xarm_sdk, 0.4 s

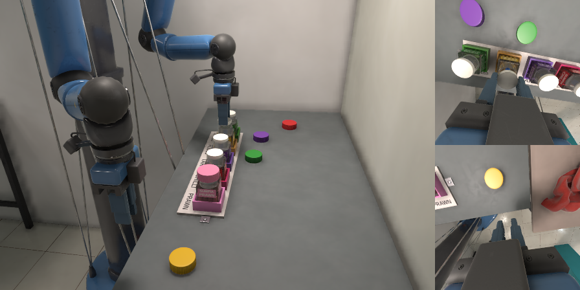R 309 -338 142, 0 0 -100, 36 -93 0, 17. L 227 188 125, 0 0 -100, 36 -93 0, 43. Base. Camera 725 -688 541, -46 76 -45, 86 50 -2
right.set_servo_cartesian([309.1, -337.9, 141.9, -179.8, -0.2, 20.8])
right.set_gripper_position(156)
left.set_servo_cartesian([226.8, 188.2, 125.3, -179.8, -0.1, 21.2])
left.set_gripper_position(387)
base.move(0.0, 0.0, 0.0)

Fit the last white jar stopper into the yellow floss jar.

right.set_servo_cartesian([309.5, -338.1, 141.6, -179.8, -0.1, 20.8])
left.set_servo_cartesian([227.6, 188.0, 123.5, -179.8, -0.2, 21.2])
left.set_gripper_position(270)
